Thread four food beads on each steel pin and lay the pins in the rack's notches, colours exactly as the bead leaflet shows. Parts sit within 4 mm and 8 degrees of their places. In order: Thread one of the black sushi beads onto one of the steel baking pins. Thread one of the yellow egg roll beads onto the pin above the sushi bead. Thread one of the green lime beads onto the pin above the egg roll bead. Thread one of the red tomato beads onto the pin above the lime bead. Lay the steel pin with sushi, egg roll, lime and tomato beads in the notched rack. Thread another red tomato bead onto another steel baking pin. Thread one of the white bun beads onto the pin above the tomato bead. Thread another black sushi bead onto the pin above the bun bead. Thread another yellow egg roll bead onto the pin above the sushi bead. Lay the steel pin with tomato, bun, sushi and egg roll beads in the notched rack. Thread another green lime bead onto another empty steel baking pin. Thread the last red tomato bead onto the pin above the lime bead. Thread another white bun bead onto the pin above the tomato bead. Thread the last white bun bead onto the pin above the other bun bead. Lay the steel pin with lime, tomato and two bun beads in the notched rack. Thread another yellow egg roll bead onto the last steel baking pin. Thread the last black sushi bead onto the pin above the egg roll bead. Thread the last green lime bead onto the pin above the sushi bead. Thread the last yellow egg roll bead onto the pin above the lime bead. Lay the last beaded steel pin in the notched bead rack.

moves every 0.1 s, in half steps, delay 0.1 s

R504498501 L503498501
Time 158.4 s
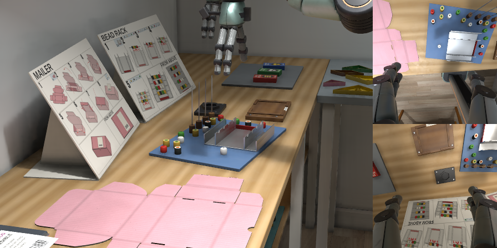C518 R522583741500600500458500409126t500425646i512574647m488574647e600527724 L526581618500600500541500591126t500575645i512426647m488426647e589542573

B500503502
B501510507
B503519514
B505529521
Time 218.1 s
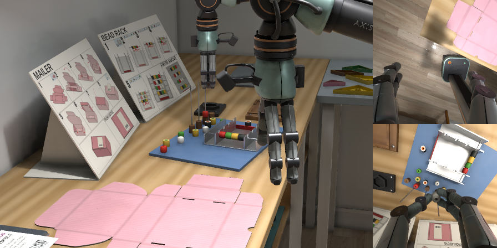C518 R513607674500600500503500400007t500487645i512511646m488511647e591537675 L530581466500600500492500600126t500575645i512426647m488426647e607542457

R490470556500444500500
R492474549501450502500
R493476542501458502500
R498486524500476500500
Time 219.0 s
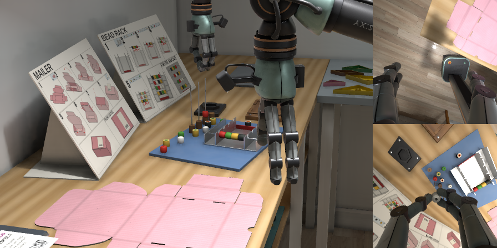C518 R509599689500600500552500415007t500487645i512511646m488511647e588528683 L530581466500600500492500600126t500575645i512426647m488426647e607542457

R504498499
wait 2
R508514506500498500500
R514528510
R511526509
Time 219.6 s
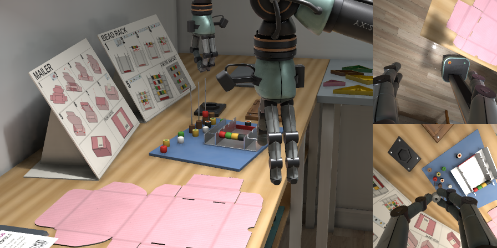C518 R510600689500600500552500415007t500487645i512511646m488511647e588528683 L530581466500600500492500600126t500575645i512426647m488426647e607542457

R506518504
R502516499
R501520497
R501538497
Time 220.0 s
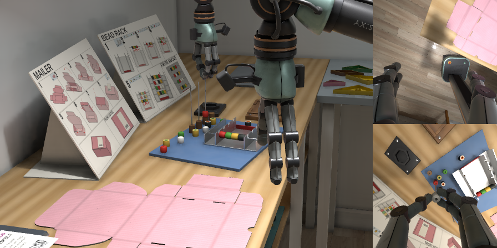C518 R511606691500600500553499415007t500487645i512511646m488511647e588530681 L530581466500600500492500600126t500575645i512426647m488426647e607542457

R501558497
R501568496
R501570496t500506497i500495498m500494498
R501558497t500502499i500498499m500498499
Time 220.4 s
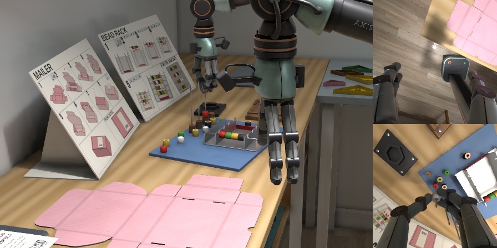C518 R511618690501600499553499415007t500487645i512511646m488511647e585536675 L530581466500600500492500600126t500575645i512426647m488426647e607542457

R501544497t500499500i500501500m500501500
R502524499t500498500i500502500m500502500
Rt500497500i500504500m500503500
Rt500496500i500504500m500504500
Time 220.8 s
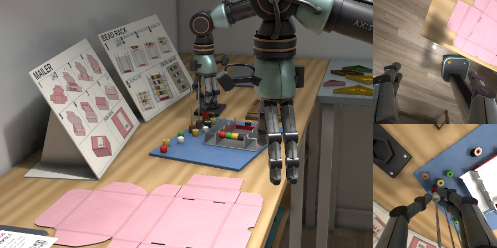C518 R511628690500600499553499415010t500485645i512513647m488512647e581540669 L530581466500600500492500600126t500575645i512426647m488426647e607542457

Rt500495500i500505500m500506500
Rt500497500
hold
hold
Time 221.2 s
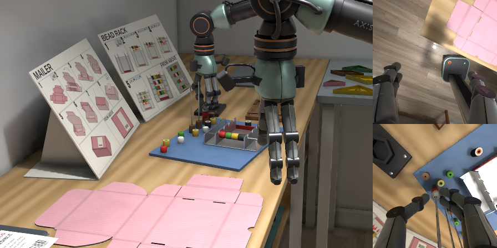C518 R511628690500600500553500415020t500480645i512518647m488517647e582540669 L530581466500600500492500600126t500575645i512426647m488426647e607542457

R501498502
hold
hold
hold
R503464501
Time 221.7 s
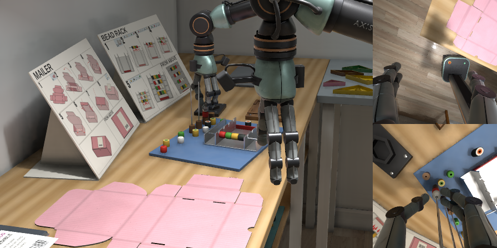C518 R511628690500600500553500415021t500480645i512518647m488519647e581540669 L530581466500600500492500600126t500575645i512426647m488426647e607542457

R503428501
R502404499
R506394498
R521408495
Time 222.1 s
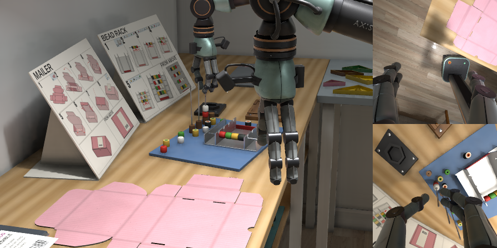C518 R511612690500600500553500415021t500480645i512519647m488519647e586535676 L530581466500600500492500600126t500575645i512426647m488426647e607542457

R542436488
R564490478498498501500
R579538473498494501500
R581566472498482501500
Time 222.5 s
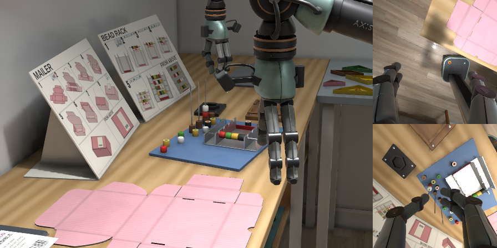C518 R519603688500600500553501415021t500480645i512519647m488519647e596523688 L530581466501600500492500600126t500575645i512426647m488426647e607542457

R576576476500470500500
R569584479500466500500
R559582482500466500500
R544572485500472500500
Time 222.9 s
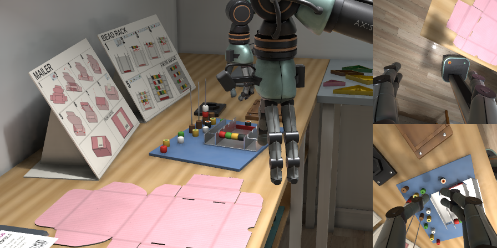C518 R537622682500600500570500429021t500480645i512519647m488519647e607527685 L530581466500600500492500600126t500575645i512426647m488426647e607542457

R526554491500480500500
R511526496
hold
R502500499
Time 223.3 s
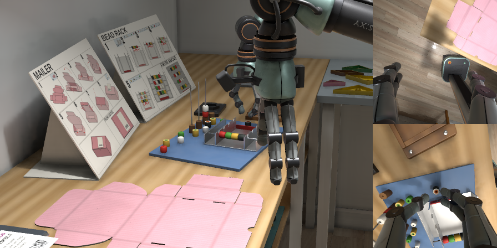C518 R541631680500600500579500438021t500480645i512519647m488519647e611533678 L530581466500600500492500600126t500575645i512426647m488426647e607542457

hold
R503502501
R503522501
R502544499t500504500i500496500m500495500
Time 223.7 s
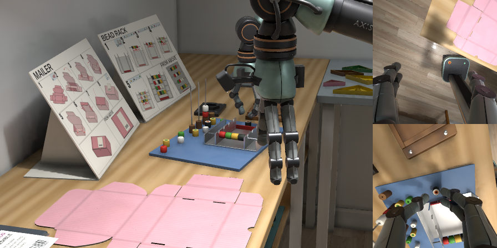C518 R541632681500600500578500438021t500480645i512519647m488519647e611534678 L530581466500600500492500600126t500575645i512426647m488426647e607542457

R499542498t500505500i500495500m500494500
R500526500502498499500t500505500i500495500
R502510499t500505500i500495500m500494500
Rt500505500i500495500m500494500
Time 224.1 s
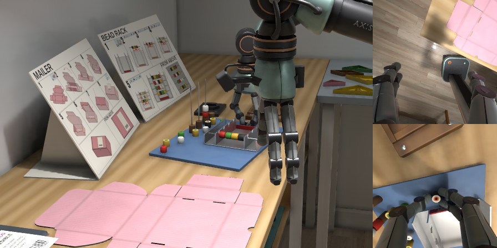C518 R541640680500600500579500439012t500485645i512514647m488514647e608539672 L530581466500600500492500600126t500575645i512426647m488426647e607542457

Rt500501500i500495500m500494500
R501496502t500502499i500498499m500497499
R495472504500502500500t500506497i500496498m500496497
R485444505t500510496i500495497m500495497
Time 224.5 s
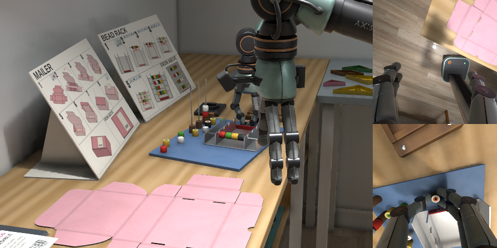C518 R541639680500600500579500438009t500485646i512512647m488511648e608539672 L530581466500600500492500600126t500575645i512426647m488426647e607542457

R471424508500506500500t500510496i500494497m500494497
R459418510500510500500
R447414512500510500500
R443418513498510501500
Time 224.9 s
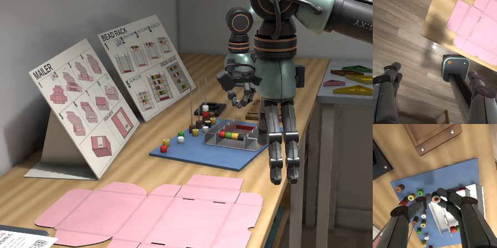C518 R534623682500600501576500435007t500487645i512512646m488511647e607532680 L530581466500600500492500600126t500575645i512426647m488426647e607542457

R437418515498510501500
R438422517500510500500
R438428517500510500500
R438432517500510500500
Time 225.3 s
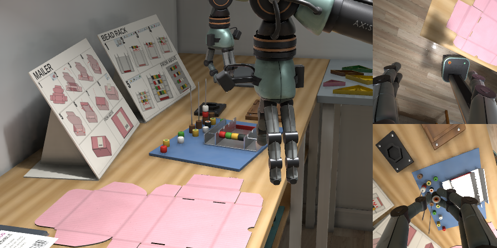C518 R522608685500600500571500430007t500487645i512512646m488511647e598527685 L530581466500600500492500600126t500575645i512426647m488426647e607542457

R449454513500508500500
R465478508500504500500
R482492502500502500500
hold
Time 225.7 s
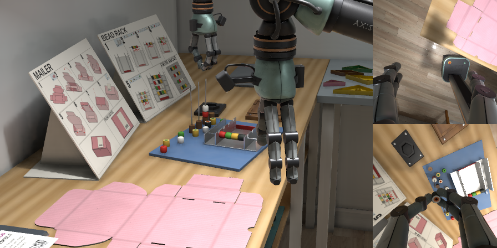C518 R510598688500600500567500426007t500487645i512512646m488511647e589527684 L530581466500600500492500600126t500575645i512426647m488426647e607542457

hold
hold
hold
R510520505
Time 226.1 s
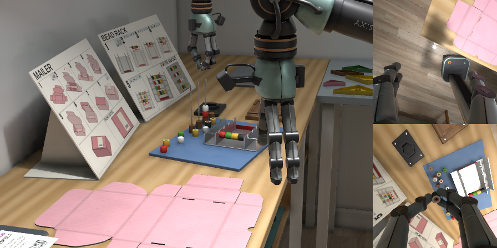C518 R510598689500600500567500426007t500487645i512512646m488511647e588528683 L530581466500600500492500600126t500575645i512426647m488426647e607542457

R516538509
R513532508
R505518502501500502500
R502516499
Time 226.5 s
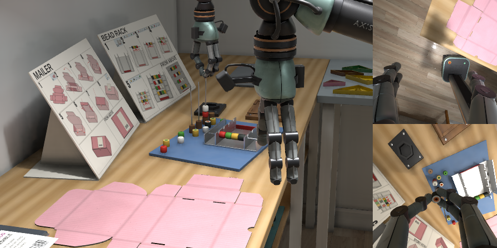C518 R511604690500600500567500426007t500487645i512512646m488511647e589529682 L530581466500600500492500600126t500575645i512426647m488426647e607542457

R502522499
R500548500
R498576501t500506497i500495498m500495498
R497580499t500502499i500498499m500498499
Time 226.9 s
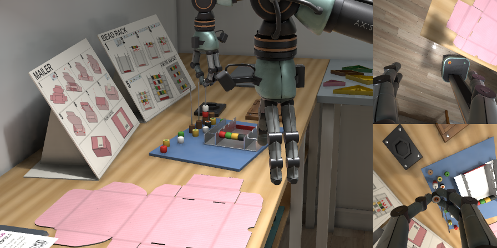C518 R511611690500600500567500426007t500487645i512512646m488511647e588533678 L530581466500600500492500600126t500575645i512426647m488426647e607542457

R500566500t500499500i500501500m500501500
R502538499t500498500i500502500m500502500
R502510499t500497500i500503500m500503500
Rt500496500i500504500m500504500
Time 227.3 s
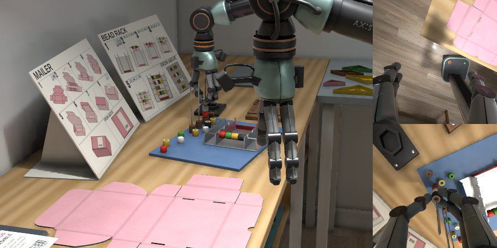C518 R511625690500600500567500426010t500486645i512513646m488512647e583539671 L530581466500600500492500600126t500575645i512426647m488426647e607542457

Rt500496500i500505500m500506500
Ri500503500
R502494499i500502500m500503500
R502468499m500501500
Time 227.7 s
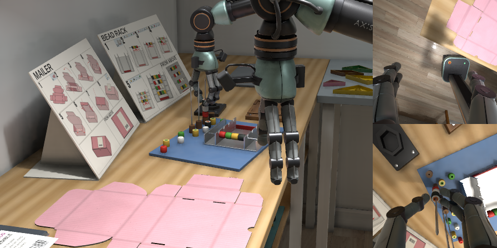C518 R511625690500600500567500426020t500481645i512518646m488518647e583539670 L530581466500600500492500600126t500575645i512426647m488426647e607542457

R503436501
R503408501
R501398496
R493410475501496497500
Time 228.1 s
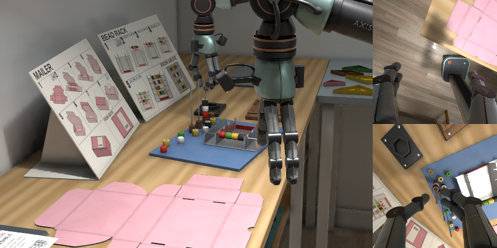C518 R511613690499600501567501426021t500481645i512518646m488519647e587534677 L530581466500600500492500600126t500575645i512426647m488426647e607542457

R485430450504490494500
R474460424508482491500
R466486406509476490500
R464516402511476490500
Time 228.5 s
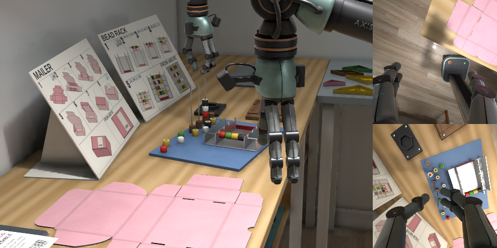C518 R506598678504600505574501433021t500481645i512518646m488519647e585534677 L530581466500600500492500600126t500575645i512426647m488426647e607542457

R471542415511476490500
R482568436512474492500
R493588462513476494500
R502598487509484495500
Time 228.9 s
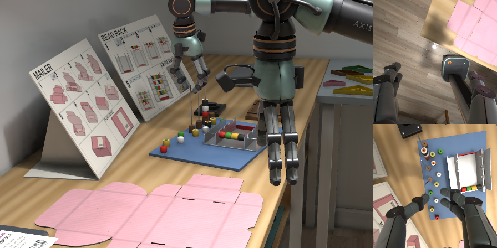C518 R501610662509599515585500448021t500481645i512518646m488519647e576547654 L530581465500600500492500600126t500575645i512426647m488426647e607542457

R505598502506492498500
R507578508
R507556508
R504524505
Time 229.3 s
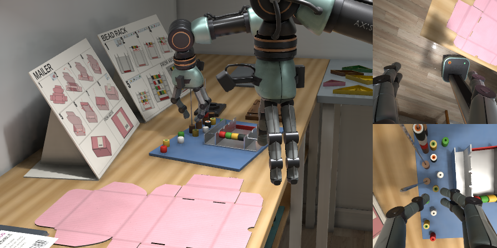C518 R501629662510598519588500452021t500481645i512518646m488519647e572549645 L530581466500600500492500600126t500575645i512426647m488426647e607542457

hold
hold
R503498501
R503504501
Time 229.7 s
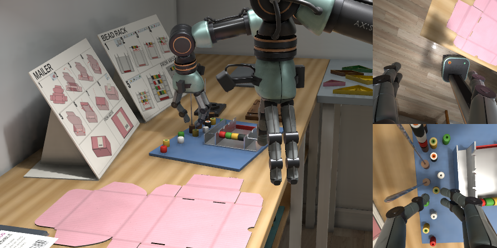C518 R502631662510598519588500452021t500481645i512518646m488519647e571549644 L530581466500600500492500600126t500575645i512426647m488426647e607542457

R504524507
R505544509498500501500t500504500i500496500m500495500
R507540508t500505500i500495500
R504524505m500495500
